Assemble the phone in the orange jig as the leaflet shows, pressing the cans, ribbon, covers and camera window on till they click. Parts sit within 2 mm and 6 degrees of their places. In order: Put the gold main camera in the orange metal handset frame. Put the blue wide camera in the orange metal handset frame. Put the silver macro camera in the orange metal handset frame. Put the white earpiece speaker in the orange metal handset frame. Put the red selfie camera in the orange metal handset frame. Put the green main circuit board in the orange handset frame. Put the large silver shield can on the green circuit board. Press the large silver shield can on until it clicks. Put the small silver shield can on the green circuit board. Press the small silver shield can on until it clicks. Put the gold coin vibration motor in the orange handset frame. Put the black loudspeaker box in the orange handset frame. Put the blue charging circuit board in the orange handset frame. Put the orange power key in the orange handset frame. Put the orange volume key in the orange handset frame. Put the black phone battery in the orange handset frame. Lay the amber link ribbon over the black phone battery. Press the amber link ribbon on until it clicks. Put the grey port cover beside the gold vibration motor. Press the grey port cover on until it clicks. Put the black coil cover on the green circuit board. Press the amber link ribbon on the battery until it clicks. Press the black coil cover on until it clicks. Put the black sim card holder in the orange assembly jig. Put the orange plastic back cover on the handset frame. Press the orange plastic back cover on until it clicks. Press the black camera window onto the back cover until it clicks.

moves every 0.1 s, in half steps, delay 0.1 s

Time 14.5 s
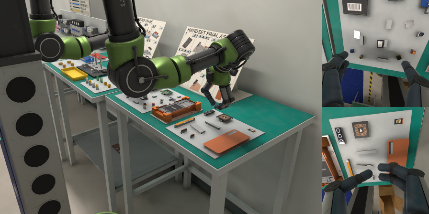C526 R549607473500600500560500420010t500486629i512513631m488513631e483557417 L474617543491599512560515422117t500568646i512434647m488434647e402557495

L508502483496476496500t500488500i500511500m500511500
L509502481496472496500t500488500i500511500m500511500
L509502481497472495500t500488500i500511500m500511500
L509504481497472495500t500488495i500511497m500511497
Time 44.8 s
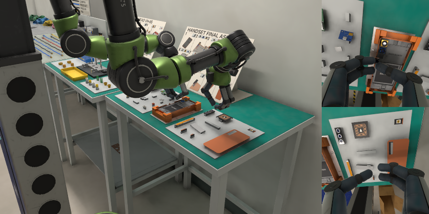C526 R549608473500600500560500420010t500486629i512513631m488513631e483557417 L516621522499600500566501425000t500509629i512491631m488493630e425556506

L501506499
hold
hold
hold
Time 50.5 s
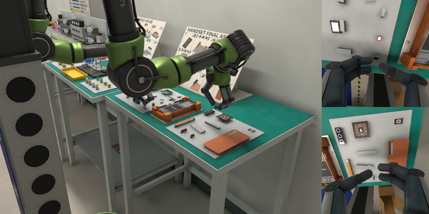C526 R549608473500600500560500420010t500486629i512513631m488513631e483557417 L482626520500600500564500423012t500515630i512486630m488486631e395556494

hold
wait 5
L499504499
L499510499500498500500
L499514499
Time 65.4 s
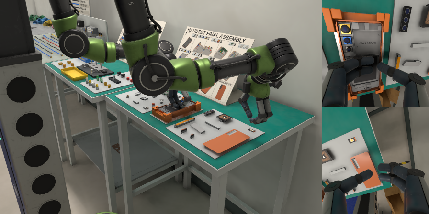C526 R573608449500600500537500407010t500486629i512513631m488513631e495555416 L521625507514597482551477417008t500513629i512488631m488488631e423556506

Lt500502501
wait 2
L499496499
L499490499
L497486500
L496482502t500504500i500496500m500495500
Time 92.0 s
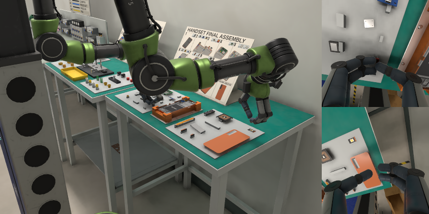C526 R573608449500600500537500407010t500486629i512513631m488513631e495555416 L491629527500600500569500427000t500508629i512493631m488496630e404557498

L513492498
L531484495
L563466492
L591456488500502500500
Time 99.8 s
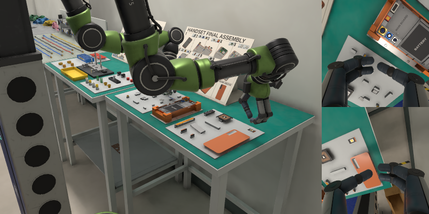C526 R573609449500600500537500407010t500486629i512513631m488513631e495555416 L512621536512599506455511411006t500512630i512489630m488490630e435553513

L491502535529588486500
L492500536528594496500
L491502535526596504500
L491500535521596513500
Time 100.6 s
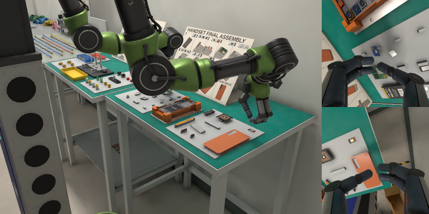C526 R573608449500600500537500407010t500486629i512513631m488513631e495555416 L510621548525596508404526494006t500512630i512489630m488490630e435553512

L496498537495572541500t500504500i500496500m500496500
L494498537497572530500t500509500i500490500m500490500
L492500536499576516500t500504500i500496500m500496500
L489510533500578506500t500512500i500488500m500488500
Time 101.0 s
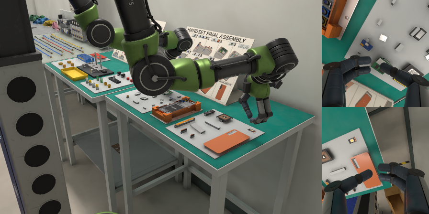C526 R574609450500600500537500407010t500486629i512513631m488513631e495555416 L510621555503600500409502542019t500519629i512483630m488483630e445549515

L490520532501576501500t500511500i500489500m500489500
L491528525501562501500t500509500i500491500
L494528519501544499500
L496520510501526499500
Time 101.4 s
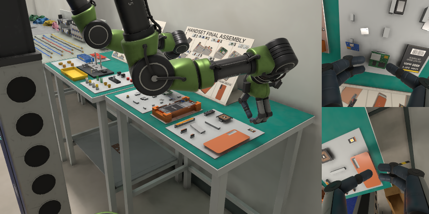C526 R573608449500600500537500407010t500486629i512513631m488513631e495555416 L508624560499600499435500576043t500531629i512471631m488471631e442551514

hold
hold
hold
hold
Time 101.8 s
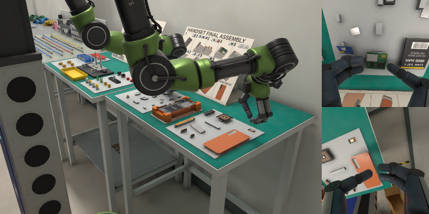C526 R573608449500600500537500407010t500486629i512513631m488513631e495555416 L508627561500600500445500583046t500532629i512469631m488469631e440551514

hold
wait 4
L497504500
L499510501
L499514501
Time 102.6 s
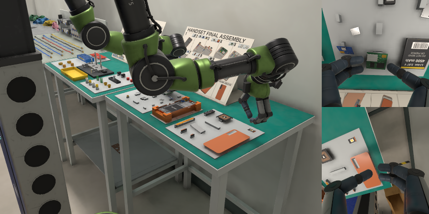C526 R573608449500600500537500407010t500486629i512513631m488513631e495555416 L508627561500600500445500583046t500532629i512469631m488469631e440551514

L499512501
L499510501
L497508500
hold
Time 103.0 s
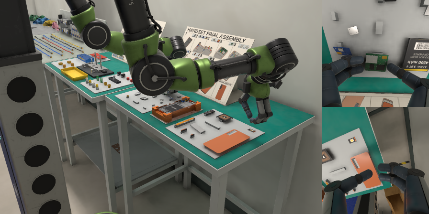C526 R573608449500600500537500407010t500486629i512513631m488513631e495555416 L508629562500600500444500583046t500532629i512469631m488469631e441551514

hold
hold
Lt500496500i500504500m500504500
Lt500495500i500505500m500505500
Lt500495500i500505500m500505500
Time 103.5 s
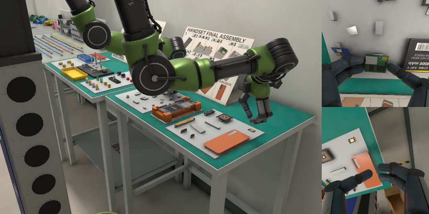C526 R573608449500600500537500407010t500486629i512513631m488513631e495555416 L508630562500600500445500583045t500532629i512470631m488469631e441551514

Lt500495500i500505500m500505500
Lt500499500i500501500m500501500
Lt500498499i500501499m500501499
hold
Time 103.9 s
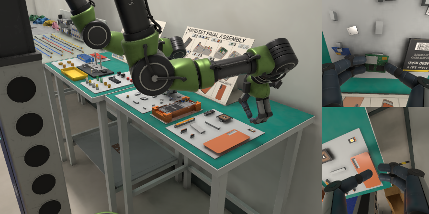C526 R573608449500600500537500407010t500486629i512513631m488513631e495555416 L508630562500600500444500583035t500527629i512474631m488474631e441551514

Lt500497499i500503499m500502499
hold
hold
L505492486i500502500
L511482470500498500500
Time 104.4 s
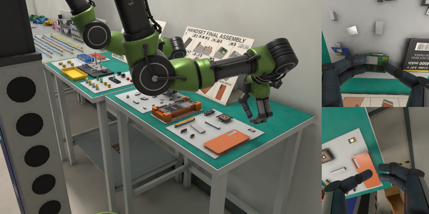C526 R573608449500600500537500407010t500486629i512513631m488513631e495555416 L508630562500600500445500583034t500526629i512475630m488474630e441551514

L526466440m500502500
L535454416500496500500
L544454394501496501500
L547464384501494501500
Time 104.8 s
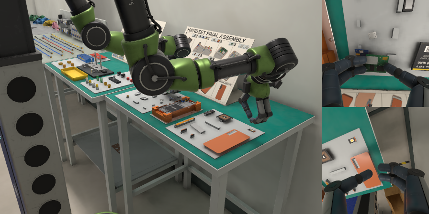C526 R573608450500600500537500407010t500486629i512513631m488513631e495555416 L513625551500600500443500582034t500526629i512475630m488475630e441551512

L550478381
L550490381500496500500
L549500383500496500500
L545504390500496500500
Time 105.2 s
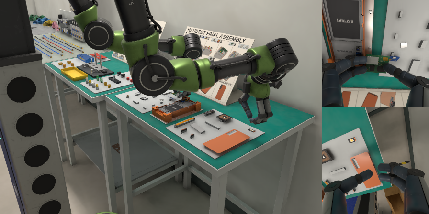C526 R573608449500600500537500407010t500486629i512513631m488513631e495555416 L521621531500600502441498581032t500525629i512476630m488475630e447550506

L535506410500496500500
L525506436
L512504465
hold
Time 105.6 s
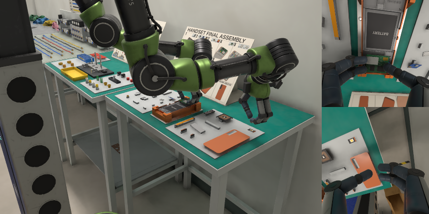C526 R574609449500600500537500407010t500486629i512513631m488513631e495555416 L528622517499600503440497580032t500525629i512476630m488475630e454546501

L498500496
hold
hold
hold
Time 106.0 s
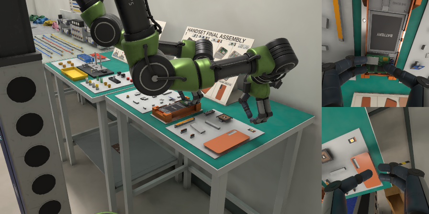C526 R573608449500600500537500407010t500486629i512513631m488513631e495555416 L528623516499600502439498580032t500525629i512476630m488475630e455546501

hold
hold
R497498500
hold
hold
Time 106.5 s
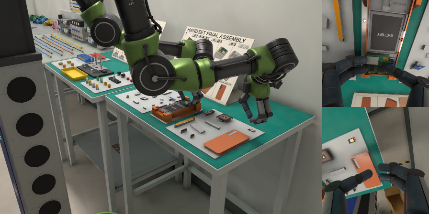C526 R573608449500600500537500407010t500486629i512513631m488513631e495555416 L528623516499600502439498580032t500525629i512476630m488476630e455546501

L497502500501498499500
L497506500503498500500
L499506499503498500500
hold
hold
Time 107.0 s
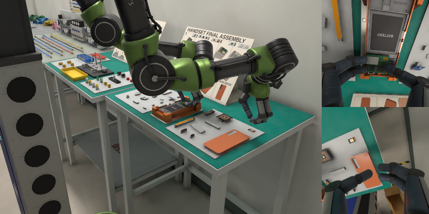C526 R573608449500600500537500407010t500486629i512513631m488513631e495555416 L528623516499600503439497579032t500525629i512476630m488476630e456545501

hold
L496498502
hold
hold
hold
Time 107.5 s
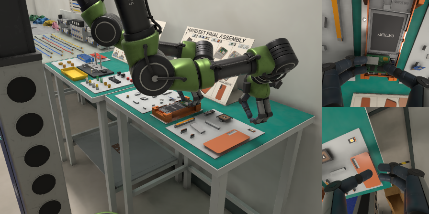C526 R573609449500600500537500407010t500486629i512513631m488513631e495555416 L528624516499600503439497579032t500525629i512476630m488476630e456545501

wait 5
L499500499
hold
hold
hold
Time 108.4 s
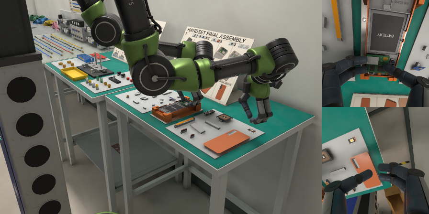C526 R573608449500600500537500407010t500486629i512513631m488513631e495555416 L528624516499600503439497579032t500525629i512476630m488476630e456545501

L497498500
L497496500
hold
hold
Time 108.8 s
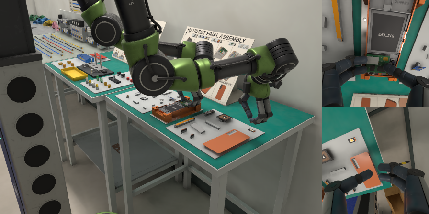C526 R573609449500600500537500407010t500486629i512513631m488513631e495555416 L528624516499600503439497579032t500525629i512476630m488476630e456545501

hold
L496500502
Li500501500m500502499
hold
hold
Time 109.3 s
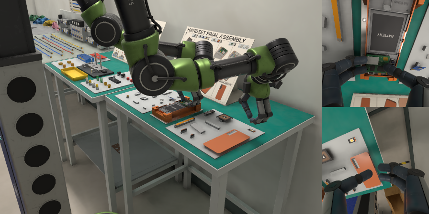C526 R573609449500600500537500407010t500486629i512513631m488513631e495555416 L528624516499600503439497579032t500525629i512476630m488476630e456545501

hold
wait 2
L499498499
hold
hold
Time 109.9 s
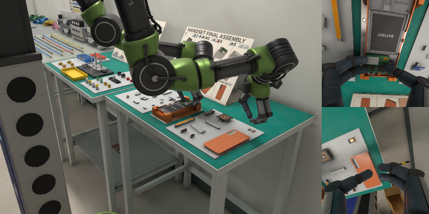C526 R573609449500600500537500407010t500486629i512513631m488513631e495555416 L528624516499600503439497579032t500525629i512476630m488476630e456545501

hold
Lm500501500
Lt500499500
Lt500501500i500499500m500499500
Lt500502500i500497500m500497500
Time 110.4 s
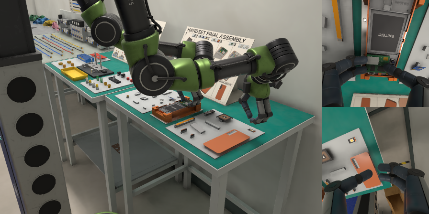C526 R573609449500600500537500407010t500486629i512513631m488513631e495555416 L528624516499600503439497579032t500525629i512476630m488476630e456545500

Lt500504500i500496500m500496500
Lt500504500i500496500m500496500
hold
Lt500502500
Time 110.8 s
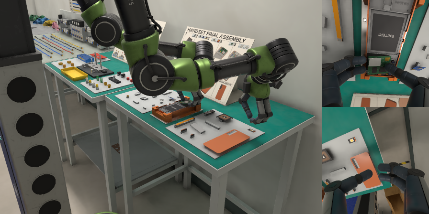C526 R573609449500600500537500407010t500486629i512513631m488513631e495555416 L528624516499600503439497579038t500528629i512473630m488473630e456545501

hold
hold
hold
L497496500
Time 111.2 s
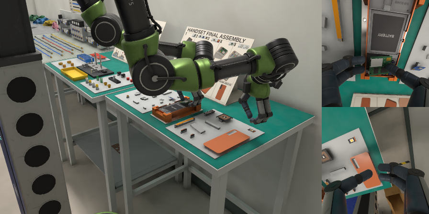C526 R573609449500600500537500407010t500486629i512513631m488513631e495555416 L528624516499600503439497579041t500530629i512472630m488472630e456545500

L497492503
L501488514
L505484531t500500499
L513482557
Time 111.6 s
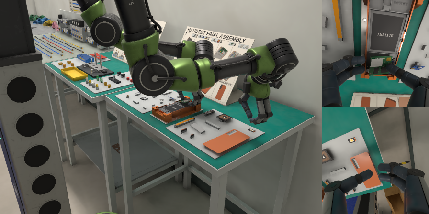C526 R573609449500600500537500407010t500486629i512513631m488513631e495555416 L528623516499600503439497579042t500530629i512472630m488472630e455545501

L517484580
L517486577
L512490562
L505494537
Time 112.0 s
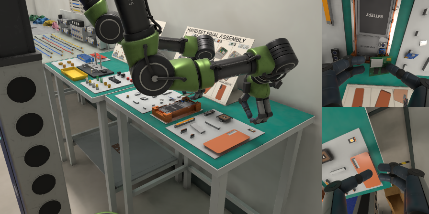C526 R573609449500600500537500407010t500486629i512513631m488513631e495555416 L531620527499600503439497579042t500530628i512472630m488472630e458544505

L501496517t500500501
Lt500499501
hold
hold
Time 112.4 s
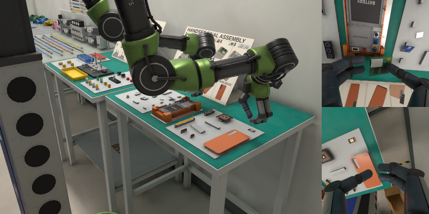C526 R573608449500600500537500407010t500486629i512513631m488513631e495555416 L532620532499600503439497579042t500530629i512472630m488472630e460543507

hold
L487498502
L472498504499500499500
L447500511497502497500
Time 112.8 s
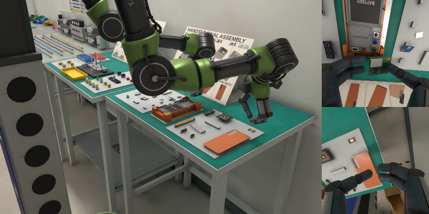C526 R573609449500600500537500407010t500486629i512513631m488513631e495555416 L531620532499600503439497579041t500529629i512472630m488472630e459543507

L426500514494504497500
L409502518494504497500
L401504521493506496500
L398510521493506496500
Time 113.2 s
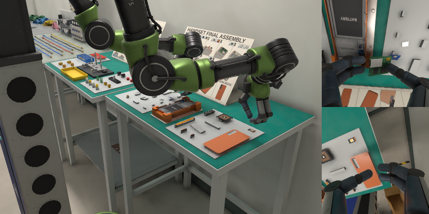C526 R573608449500600500537500407010t500486629i512513631m488513631e495555416 L521620534501600501440500580041t500529629i512472630m488472630e447549507

L398516521493506496500t500501500
L402528520494504497500t500501499
L406536518494504497500
L426534514
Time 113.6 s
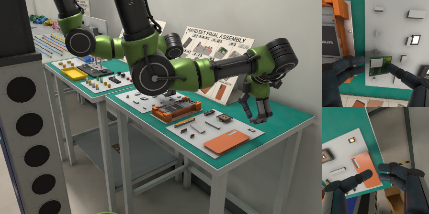C526 R573608449500600500537500407010t500486629i512513631m488513631e495555416 L503623538503600496443505582041t500530629i512472630m488472630e430555506

L445526510
L468516506499502499500
hold
hold
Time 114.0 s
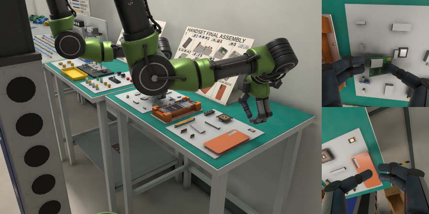C526 R573608449500600500537500407010t500486629i512513631m488513631e495555416 L494628539504600494444507582042t500530628i512472630m488472630e420557504

Lt500499501
hold
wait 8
L497504500
L497508500t500500499
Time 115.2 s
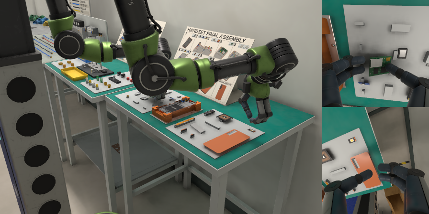C526 R573608449500600500537500407010t500486629i512513631m488513631e495555416 L494628539504600494444507583041t500530629i512472630m488472630e420557504

L497510503
L497508503
L497504503
L496502502
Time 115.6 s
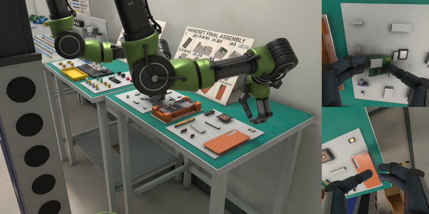C526 R573608449500600500537500407010t500486629i512513631m488513631e495555416 L494630540504600494444507583041t500529628i512472630m488472630e420557504

L495500503
L493500505
hold
L493500505t500501501
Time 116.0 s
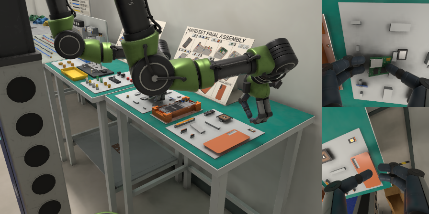C526 R573608449500600500537500407010t500486629i512513631m488513631e495555416 L493630540504600494444507583040t500529628i512472630m488472630e420557504

L493498505t500502501
L495498506i500499500
L496498504m500499500
L496498504
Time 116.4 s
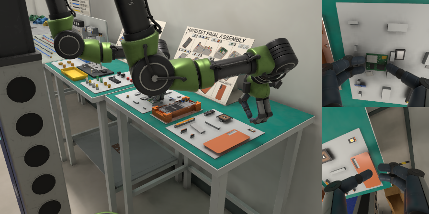C526 R573608449500600500537500407010t500486629i512513631m488513631e495555416 L493630541504600494444507583041t500530629i512472630m488472630e419557504

L495498503t500500501m500499501
L493498505
hold
hold
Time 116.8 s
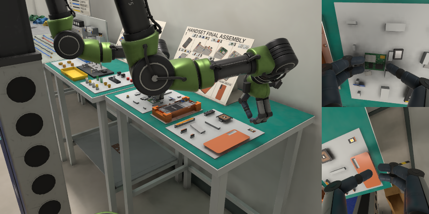C526 R573608449500600500537500407010t500486629i512513631m488513631e495555416 L492630542504600494444507583043t500530629i512471630m488470631e419557504

hold
hold
L499494499501508501500
L499488499501520501500i500500501
L499484499501540501500
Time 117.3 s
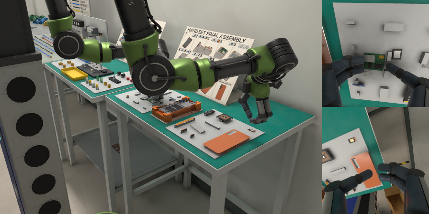C526 R573608449500600500537500407010t500486629i512513631m488513631e495555416 L492630542504600494444507583043t500530630i512471630m488470631e419557504

L499486499501556501500
L499490499503570500500
L499494499503576500500
L499496499504580498500
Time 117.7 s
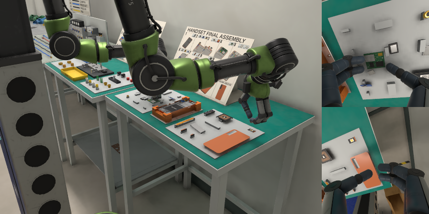C526 R573608449500600500537500407010t500486629i512513631m488513631e495555416 L492627542501600494470506595043t500530630i512471631m488470631e415557503

L500498497504580498500
L500498497504582498500
L500498497504580498500
L499498499503580497500
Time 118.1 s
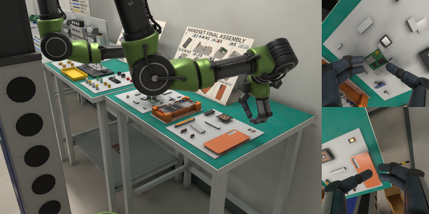C526 R573608449500600500537500407010t500486629i512513631m488513631e495555416 L492627542499600496511504599043t500530630i512471631m488470631e408558501

L499500499503580497500
L499502499504578496500
L499506499504574496500
L499508499503560497500
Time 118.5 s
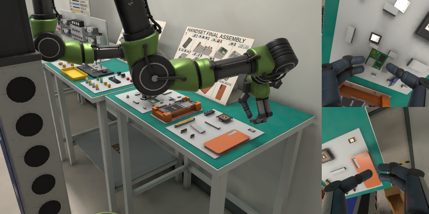C526 R573608449500600500537500407010t500486629i512513631m488513631e495555416 L492627541498600498560503580043t500530630i512471631m488470631e403557499

L499508499503542497500
L499506499501524499500
hold
hold
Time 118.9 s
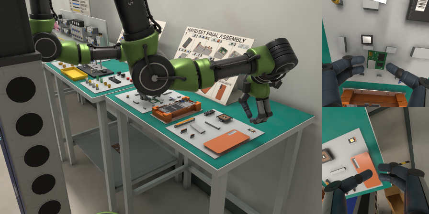C526 R573608449500600500537500407010t500486629i512513631m488513631e495555416 L492629541499600500580501560043t500530630i512471631m488470631e400557497

L497500500
hold
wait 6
L500504500
L499510501500502497500
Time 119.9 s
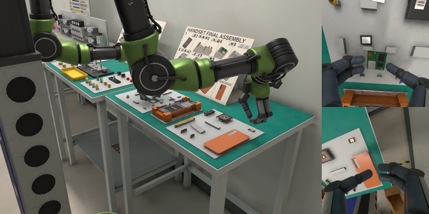C526 R573608449500600500537500407010t500486629i512513631m488513631e495555416 L492629541499600500581501559043t500530630i512471631m488470631e400557497

L499514501
L497514500
L497510500
L497506500
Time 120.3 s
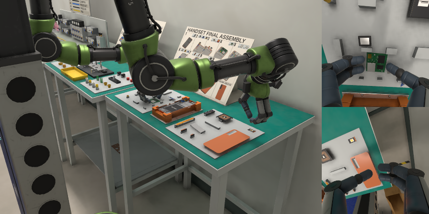C526 R573608449500600500537500407010t500486629i512513631m488513631e495555416 L492631541500600500581500558043t500530630i512471631m488470631e400557497

L497504500
L497504500
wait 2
Lt500495501i500505500m500505500
hold
Lt500495500i500505500m500505500
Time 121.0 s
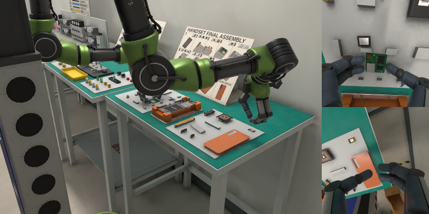C526 R573608449500600500537500407010t500486629i512513631m488513631e495555416 L493632541501600500582499558041t500529629i512472631m488471631e401557497

Lt500495500i500505500m500505500
Lt500495500i500505500m500505500
Lt500499500i500501500m500501500
Lt500498499i500502499m500502499
Li500502498
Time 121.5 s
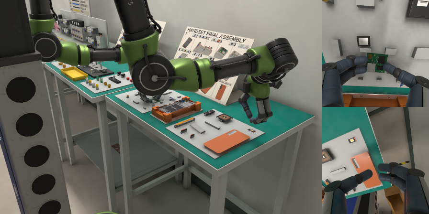C526 R573608449500600500537500407010t500486629i512513631m488513631e495555416 L493631541501600500582499558032t500525630i512476631m488476631e401557497

hold
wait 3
L496496499
L497488497
L508480491500500500500
